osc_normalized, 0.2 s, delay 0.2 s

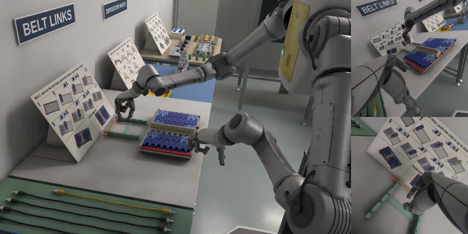R 724 -146 71, -1 1 -100, 99 14 -1, 5, tips 16 35 134, 17 66 136, 7 47 80, -11 43 71. L 333 106 125, 0 -26 -97, -93 36 -10, 104, tips 9 10 133, 26 -110 135, 7 -113 135, -11 -44 71. Base. Camera 330 960 729, 13 -87 -48, -98 -18 6

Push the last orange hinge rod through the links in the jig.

[0.095, 0.021, -0.044, 0.004, 0.001, -0.018, 0.89, 0.000, 0.000, 0.000, 0.000, 0.000, 0.000, 0.000, 0.000, 0.000, 0.000, 0.000, 0.000, 0.000, 0.000, 0.000, 0.000, 0.000, 0.000, -1.00, 0.000, 0.000, 0.000, 0.000, 0.000, 0.000, 0.000, 0.000, 0.000, 0.000, 0.000, 0.000, 0.000, 0.000, 0.000]
